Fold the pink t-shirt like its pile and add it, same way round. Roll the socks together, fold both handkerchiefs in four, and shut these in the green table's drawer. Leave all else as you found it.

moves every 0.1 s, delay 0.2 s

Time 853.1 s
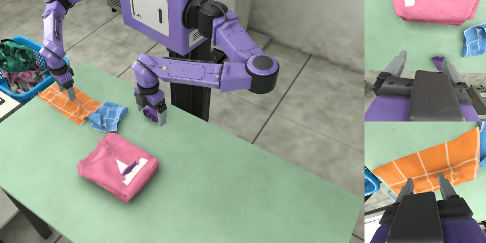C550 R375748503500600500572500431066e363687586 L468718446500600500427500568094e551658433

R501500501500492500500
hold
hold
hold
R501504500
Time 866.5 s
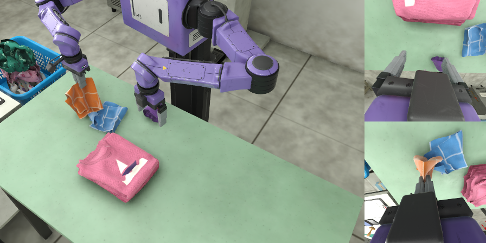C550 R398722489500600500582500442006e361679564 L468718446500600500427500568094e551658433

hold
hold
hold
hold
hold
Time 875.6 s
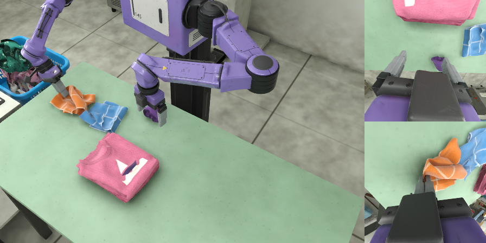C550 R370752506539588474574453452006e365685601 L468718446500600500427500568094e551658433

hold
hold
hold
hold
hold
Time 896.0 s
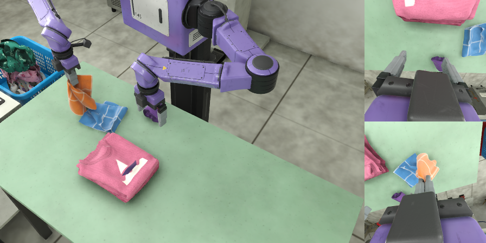C550 R393712484500600500433500574006e359648560 L468718446500600500427500568094e551658433

R500495500
R500498500
hold
hold
hold
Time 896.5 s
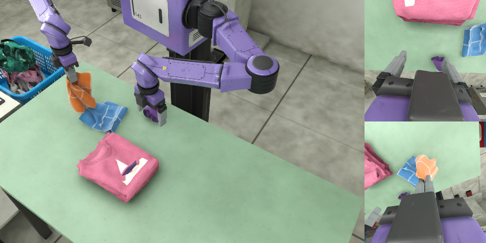C550 R394709484500600500440500580006e359646560 L468718446500600500427500568094e551658433

hold
hold
hold
hold
hold
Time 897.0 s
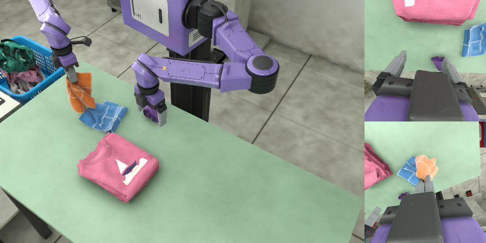C550 R394709484500600500440500580006e359646560 L468718446500600500427500568094e551658433

hold
hold
hold
hold
hold
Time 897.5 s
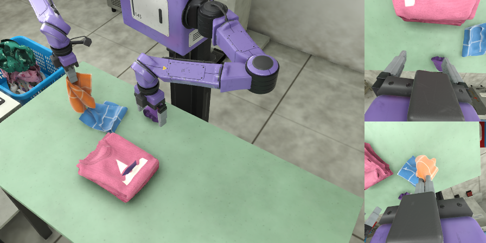C550 R394709484500600500440500580006e359646560 L468718446500600500427500568094e551658433

hold
hold
hold
hold
hold
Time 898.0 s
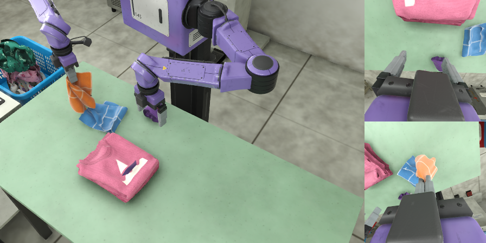C550 R394709484500600500440500580006e359646560 L468718446500600500427500568094e551658433

hold
hold
hold
hold
hold
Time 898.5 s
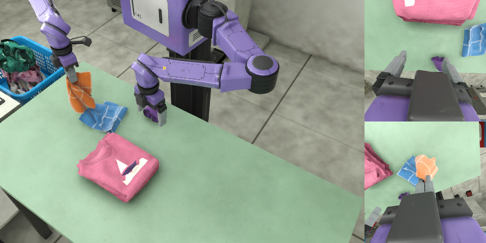C550 R394709484500600500440500580006e359646560 L468718446500600500427500568094e551658433

hold
hold
hold
hold
hold
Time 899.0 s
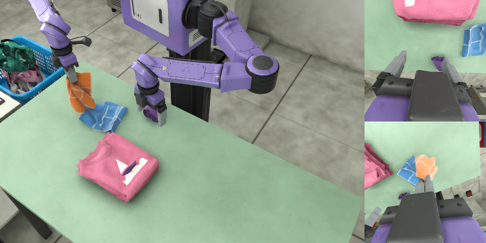C550 R394709484500600500440500580006e359646560 L468718446500600500427500568094e551658433

hold
hold
hold
hold
hold
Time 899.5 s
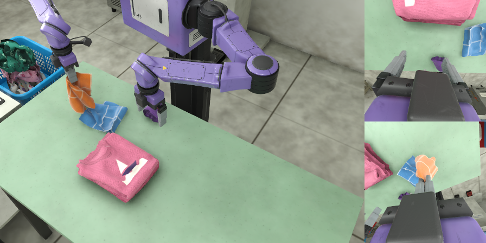C550 R394709484500600500440500580006e359646560 L468718446500600500427500568094e551658433

hold
R500500500500497500500
R500499500500493500500
R500499500500489500500
R499499500500487500500
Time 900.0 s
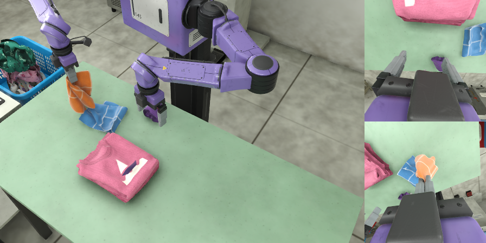C550 R394709484500600500438500579006e359646560 L468718446500600500427500568094e551658433

R499499501500485500500
R499499501500484500500e499506501
R500499500500483500500
R500500500500482500500
R500499500500480500500
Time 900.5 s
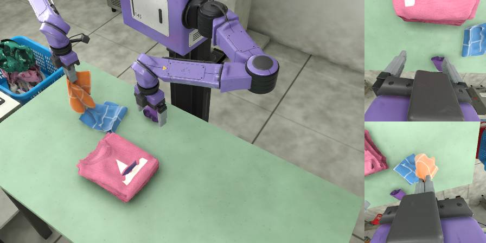C550 R393709484500600500423500563006e359648560 L468718446500600500427500568094e551658433

R500499500500479500500e499509500
R499499500500478500500
R499500500500478500500
R499500500500478500500
R499499500500477500500
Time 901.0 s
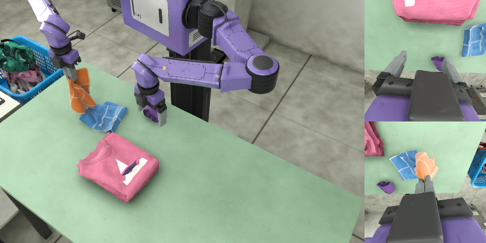C550 R393708484500600500407500536006e359651560 L468718446500600500427500568094e551658433

R499499500500477500500e499506502
R499499501500477500500
R499500501500477500500
R499499500500477500500e499508501
R499499500500478500500
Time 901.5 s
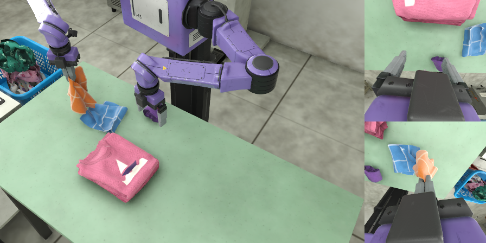C550 R393708484500600500400500501006e359653561 L468718446500600500427500568094e551658433

R499500500500479500500
R498500500500480501500
R499500500500480500500
R499499500500481500500e500506500
R499499501500482500500
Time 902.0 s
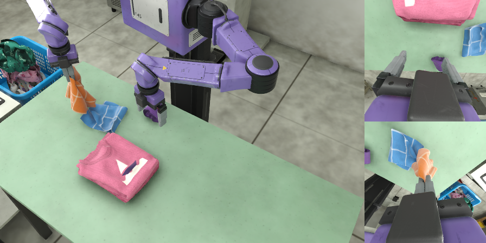C550 R392708484500600500405500467006e359656560 L468718446500600500427500568094e551658433

R498499501500484500500
R499500501500485500500
R499500500500486500500
R498500500500486500500e500508501
R498500500500486500500
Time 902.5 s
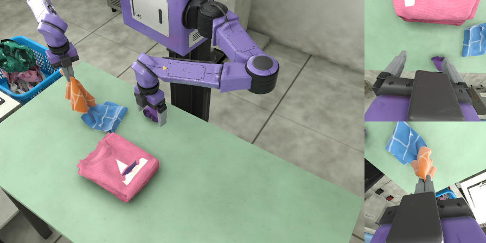C550 R391708484500600501417500444006e359658561 L468718446500600500427500568094e551658433

R498501500500486500500
R497501500500486500500
R497501500500486500500
R498500500499490500500
hold
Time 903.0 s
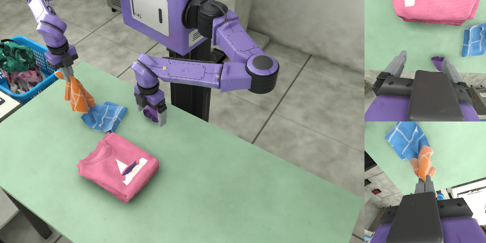C550 R390708484500600501432500427006e359660561 L468718446500600500427500568094e551658433

hold
hold
hold
hold
hold
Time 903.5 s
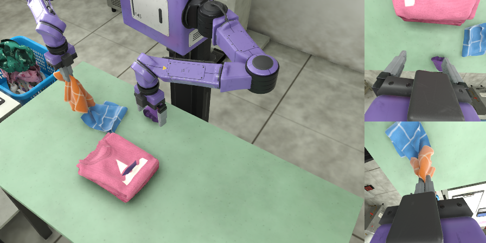C550 R390708484500600500437500422006e358661561 L468718446500600500427500568094e551658433

hold
R499501500500494500500
R498501500500488500500
R496502500500484500500e501507499
R495501500500483500500e500508502
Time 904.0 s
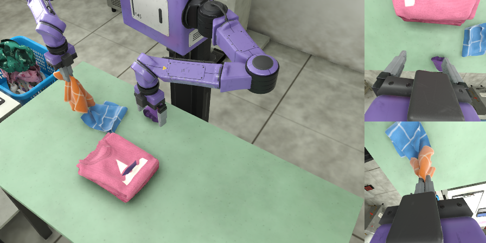C550 R390708484500600500440500420006e359661561 L468718446500600500427500568094e551658433

R495502501500482500500e501509500
R496502500500481500500
R496502500500481501500
R495502500500480501500
R495502500500480500500
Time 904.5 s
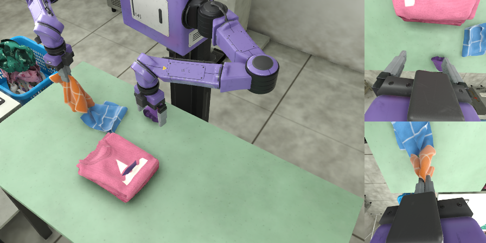C550 R388709484500600500464500407006e359664562 L468718446500600500427500568094e551658433

R495502500500480500500e501509501
R495502500500480500500
R495502500500479500500
R495502500500479500500
R495503500500480500500
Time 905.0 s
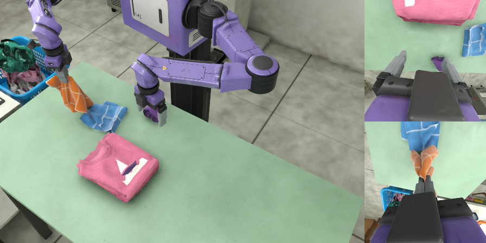C550 R386710484500600500495500400006e359668562 L468718446500600500427500568094e551658433

R494503500500480500500e501509502
R494503500500480500500e502510501
R495502500500480500500e502510501
R495502500500480500500
R495503500500481500500
